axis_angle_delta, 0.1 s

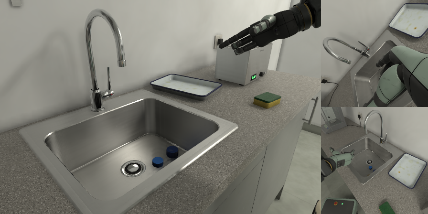R 288 -375 1199, 86 44 -26, 31 -86 -42, 80, tips 15 -12 123, 17 106 124, 4 60 109, -12 61 113. Camera 473 179 1274, 1 -91 -42, -100 -1 -1

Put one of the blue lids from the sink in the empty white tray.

position: 0.0 0.0 0.0; rotation: -0.17 0.98 -0.06 0.1; gripper: 7.1; thumb: 0.0 0.0 0.0; index: -0.2 0.0 0.0; middle: 0.2 -1.7 -2.9; ring: 0.2 -2.1 -4.2
